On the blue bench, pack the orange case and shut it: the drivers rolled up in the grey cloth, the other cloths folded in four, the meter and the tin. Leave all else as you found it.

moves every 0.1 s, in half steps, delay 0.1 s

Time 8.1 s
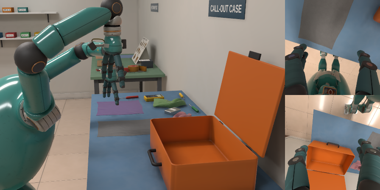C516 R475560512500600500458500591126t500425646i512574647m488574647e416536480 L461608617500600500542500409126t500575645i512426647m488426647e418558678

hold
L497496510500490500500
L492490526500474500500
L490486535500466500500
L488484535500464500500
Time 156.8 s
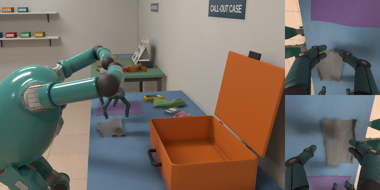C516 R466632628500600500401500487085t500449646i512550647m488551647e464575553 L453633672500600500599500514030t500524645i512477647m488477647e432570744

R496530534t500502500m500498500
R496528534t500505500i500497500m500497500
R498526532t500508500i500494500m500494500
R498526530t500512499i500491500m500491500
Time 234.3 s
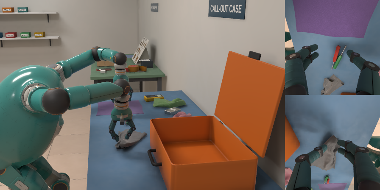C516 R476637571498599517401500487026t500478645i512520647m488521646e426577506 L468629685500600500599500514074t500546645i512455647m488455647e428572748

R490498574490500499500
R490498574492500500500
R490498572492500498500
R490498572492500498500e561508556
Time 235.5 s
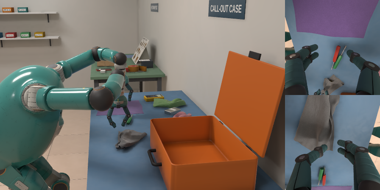C516 R469639613499600500401499487026t500478645i512520647m488521646e460585538 L468629685500600500599500514074t500546645i512455647m488455647e428572748

R496518530
R497510518
hold
hold
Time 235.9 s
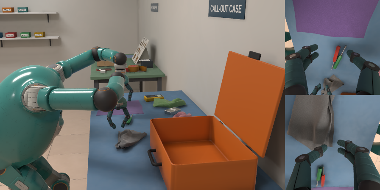C516 R468642618499600500401499487026t500478645i512520647m488521646e463587543 L468629685500600500599500514074t500546645i512455647m488455647e428572748

R500500500
hold
R500508500
R500514500498500498500
R500516498
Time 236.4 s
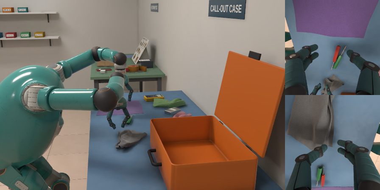C516 R468643619499600501401499487026t500478645i512520647m488521646e463587543 L468629685500600500599500514074t500546645i512455647m488455647e428572748

R498516498
R498518498
R500518500
R500516500
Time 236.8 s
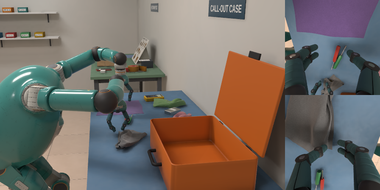C516 R468647618500600500401500487026t500478645i512520647m488521646e463589543 L468629685500600500599500514074t500546645i512455647m488455647e428572748

R500514500
R500510500
hold
hold
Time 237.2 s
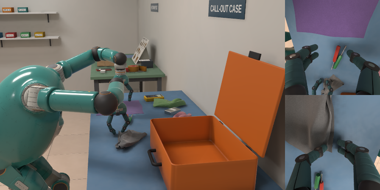C516 R468650618500600500401500487026t500478645i512520647m488521646e463591543 L468629685500600500599500514074t500546645i512455647m488455647e428572748

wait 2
R500502500
R500504500
R500504500
hold
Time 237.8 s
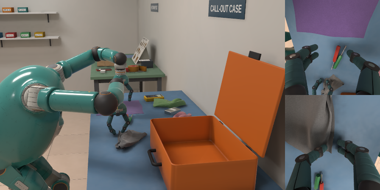C516 R468650618500600500401500487026t500478645i512520647m488521646e463591543 L468629685500600500599500514074t500546645i512455647m488455647e428572748

R500502500
hold
hold
Rt500504500i500495500m500496500
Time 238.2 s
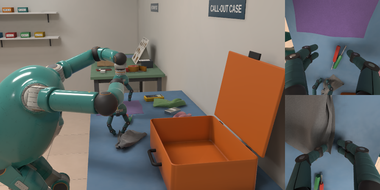C516 R468651618500600500401500487026t500478645i512520647m488521646e463591543 L468629685500600500599500514074t500546645i512455647m488455647e428572748

Rt500505500i500494500
Rm500496500
Rt500505500i500494499m500495500
Rt500504500i500494499
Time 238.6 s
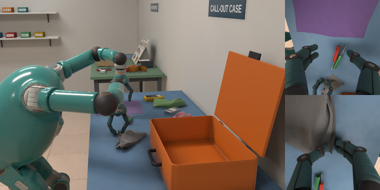C516 R468651618500600500401500487017t500482645i512516647m488518646e463591543 L468629685500600500599500514074t500546645i512455647m488455647e428572748

Rt500504500i500495500m500495500
Rt500504500i500495500m500495500
R500502500t500504500i500496500m500495500
R500504500t500504500i500495500m500495500
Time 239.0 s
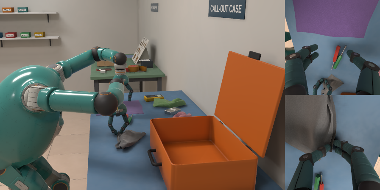C516 R468651618500600500401500487007t500487645i512510647m488512646e463591543 L468629685500600500599500514074t500546645i512455647m488455647e428572748

Rt500504500i500495500m500495500
Rt500504500i500495500m500495500
Rt500504501i500495500m500495500
R498504498t500504501i500495500m500495500
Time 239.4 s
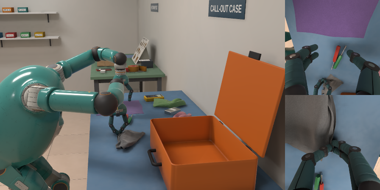C516 R468651618501600500401501487000t500492645i512505647m488507647e463591543 L468629685500600500599500514074t500546645i512455647m488455647e428572748

Rt500499500m500494499
Rt500506497i500494497m500494497
Rt500517491i500486492m500486493
R500504500t500526485i500480488m500480489
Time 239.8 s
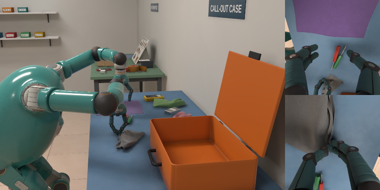C516 R468651618501600500401501487000t500492646i512503648m488504647e463591543 L468629685500600500599500514074t500546645i512455647m488455647e428572748

Rt500527484i500478488m500479488
Ri500479488
hold
hold
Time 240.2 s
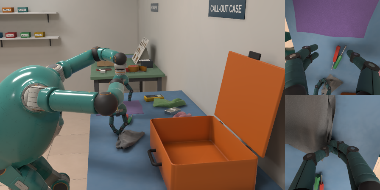C516 R468651618501600500401501487000t500494645i512501647m488504647e463591543 L468629685500600500599500514074t500546645i512455647m488455647e428572748

R500504500
hold
hold
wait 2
R500494498
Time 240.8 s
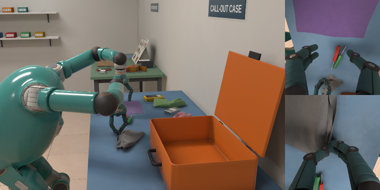C516 R468651618500600500401500487000t500494645i512501646m488504647e463591543 L468629685500600500599500514074t500546645i512455647m488455647e428572748

R502490496
R502486496
R502484496
R502482496
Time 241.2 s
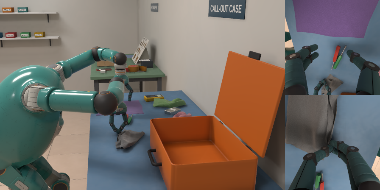C516 R468648618500600500401500487000t500494645i512501646m488504647e463590543 L468629685500600500599500514074t500546645i512455647m488455647e428572748

R502482494
R507478488504500502500
R509474483508498502500
R509472481508500500500
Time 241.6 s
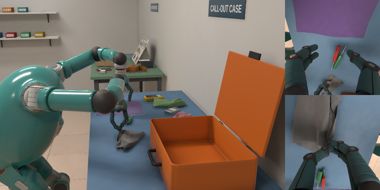C516 R470644616499600502401500487000t500494645i512501646m488504647e461588541 L468629685500600500599500514074t500546645i512455647m488455647e428572748

R511472481508500500500
R511472483510500503500
R511472481510500503500
R511472481510500501500
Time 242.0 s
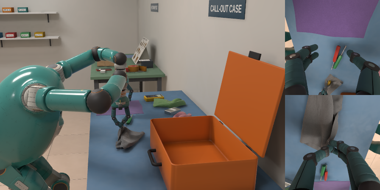C516 R472638612498600509401500487000t500494645i512501646m488504647e457586534 L468629685500600500599500514074t500546645i512455647m488455647e428572748

R509474481508500500500
R507484488
hold
hold
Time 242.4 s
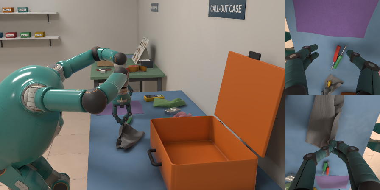C516 R474633608498599513401500486000t500494645i512501647m488504647e454584529 L468629685500600500599500514074t500546645i512455647m488455647e428572748

hold
hold
hold
hold
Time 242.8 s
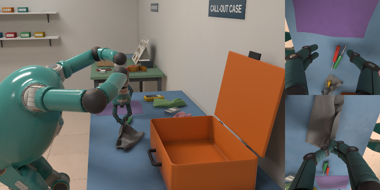C516 R474633609498599513401500486000t500494645i512501647m488504647e454584529 L468629685500600500599500514074t500546645i512455647m488455647e428572748

hold
hold
hold
R505496486504500500500 L503500480t500497500i500503500m500503500
R510492475506500500500 L504502460t500488500i500512500m500512500
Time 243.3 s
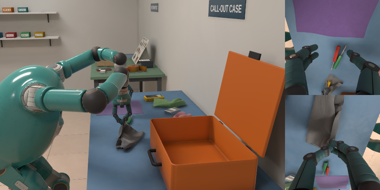C516 R474633608498599514401500486000t500494645i512501647m488504647e454584529 L469629684500600500599500514074t500546645i512455647m488455647e428572748

R514490469506500500500 L507502450t500488500m500512500
R514490469506500502500 L507502452t500488500i500512500m500512500
R512490469506500502500 L507502454t500492500
R512490471506500500500 L505502454t500496499i500503499m500503499
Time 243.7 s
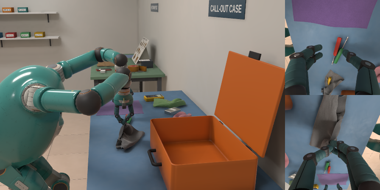C516 R477631602497598518401500486000t500494645i512501647m488504647e449584523 L470629674500600500599500514049t500534646i512467647m488467647e435572741

R512490471506500500500 L505502452t500497500i500503500m500503500
R514490469 L507502452m500501500
R514490471506500500500 L507504452t500495500i500504500m500503500
R512492471506502500500 L507504452t500499500i500501500m500500501
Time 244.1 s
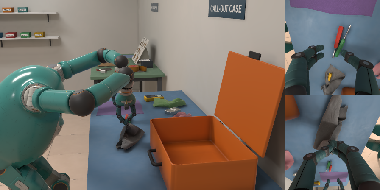C516 R480629595497598522401500486000t500494645i512501647m488504647e444583518 L471630664500600500599500514042t500530645i512471647m488470646e440572733

R510498471504502500500 L505504450t500496499i500503499m500503499
R508504472504500500500 L505506448t500499500i500502500m500503500e521494451
R508506472504500500500 L507506446t500497500m500502500
R506506472504500500500 L507506444t500495499i500504499m500503499
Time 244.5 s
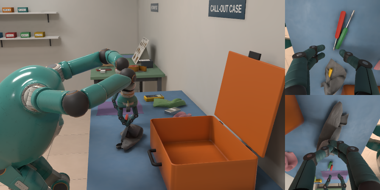C516 R482629589497597526401500487000t500494645i512501647m488504647e439582514 L473631652500600500599500514036t500526645i512473646m488473646e445572724

R506506474504500500500 L507508446t500501500i500501500m500501500
R508508474504500502500 L507506446
R508506472504500502500 L507506446i500499501
R506506472504500500500 L507506446
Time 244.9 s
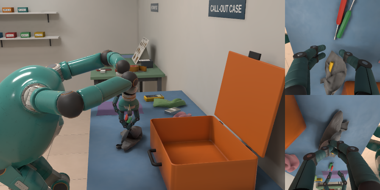C516 R483630583496596529401499487000t500494645i512501647m488504647e435582511 L474632640500600500599500514035t500526645i512475646m488474646e449573712

R506506472504500498500 L507506446
R508506472504500500500 L507506446
R508506474504500500500 L507506446
R506508474504500500500 L507508446
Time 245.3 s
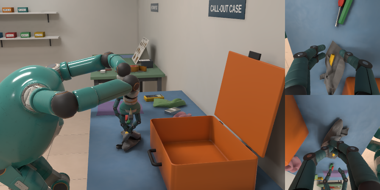C516 R485631577496595532401500487000t500494645i512501647m488504646e431581509 L476634628500600500599500514036t500527645i512474647m488474646e452574701

R506506472504500500500 L507508446
R506506474 L505506448
R505504484502500500500 L504504468
hold
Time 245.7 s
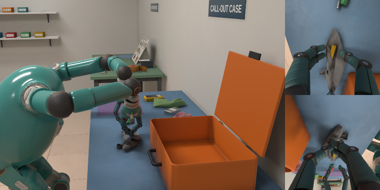C516 R486633571496594534401500487000t500494645i512501647m488504646e428580507 L477635617500600500599500513036t500527645i512474647m488474646e452576689

hold
hold
hold
hold
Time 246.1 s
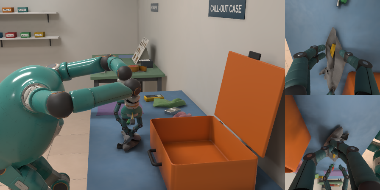C516 R486633571496594534401500487000t500494645i512501647m488504647e428580507 L478635617500600500599500514036t500527645i512474647m488474646e452576688

hold
hold
hold
hold
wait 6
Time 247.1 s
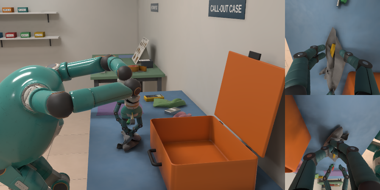C516 R486633571496594534401500487000t500494645i512502647m488504647e428580507 L478635617500600500599500514036t500527645i512474647m488474646e452576688

hold
hold
hold
hold
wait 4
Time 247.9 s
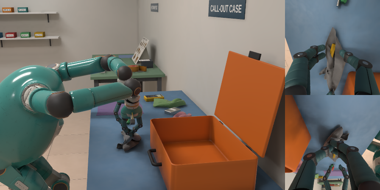C516 R486633571496594534401500487000t500495645i512502647m488504647e428580507 L478635617500600500599500514036t500527645i512474647m488474646e452576688

hold
hold
hold
hold
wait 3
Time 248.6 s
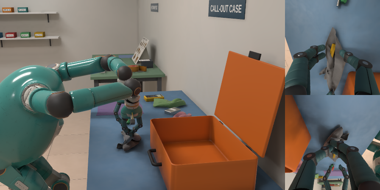C516 R486633571496594534401500487000t500495645i512502647m488504647e428580507 L478635617500600500599500514036t500527645i512474647m488474646e452576688

hold
hold
hold
hold
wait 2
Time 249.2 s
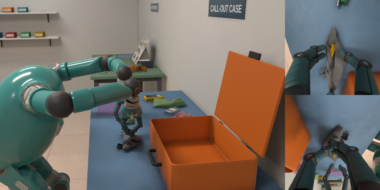C516 R486633571496594534401500487000t500495645i512502647m488504647e428580507 L478635617500600500599500514036t500527645i512474647m488474646e452576688

hold
hold
hold
hold
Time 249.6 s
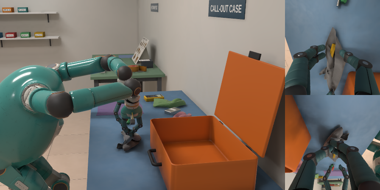C516 R486633571496594534401500487000t500495645i512502647m488504647e428580507 L478635617500600500599500514036t500527645i512474647m488474646e452576688

hold
hold
hold
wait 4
L500502496500504500500t500496501i500505500m500504501
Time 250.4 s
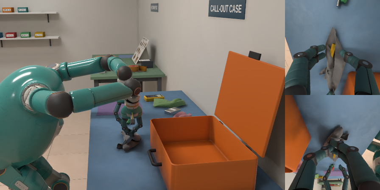C516 R486633571496594534401500487000t500495645i512502647m488504647e428580507 L478635617500600500599500514036t500527645i512474647m488474646e452576688

L498504494500506500500
L498506494500506500500t500496500i500506500m500505500
L500506494500504500500t500494500i500506500m500506500
L500506494500504500500t500494500i500505500m500506500
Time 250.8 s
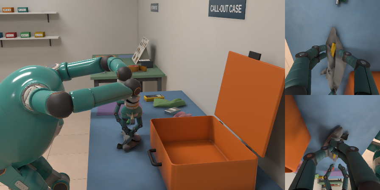C516 R486633571496594534401500487000t500495645i512502647m488504647e428580507 L477636616500600500599500510028t500523646i512479647m488478647e452576687

L500506494500506500500t500495500i500506500m500506500
L500506494500506500500t500494500i500506500m500506500
L498504494500506500500t500494500i500506500m500506500
L498504494500506500500t500495500i500505500m500506500
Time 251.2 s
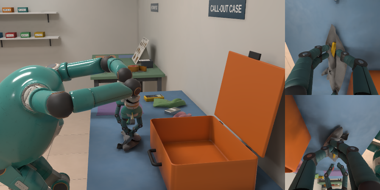C516 R486633571496594534401500487000t500495645i512502647m488504647e428580507 L477637615500600500600500506015t500517646i512485647m488484647e453577685

L500506494500506500500t500497499i500503499m500503499
L500506494500504500500t500494498i500505498m500505498
L500506496500504500500t500499500i500501500m500501500
L500510498
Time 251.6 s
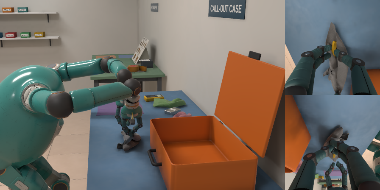C516 R486633571496594534401500487000t500495645i512502647m488504647e428580507 L477638613500600500600500502004t500511645i512490646m488490646e453578684

L500516498
L500518498
L500518500
L498518500
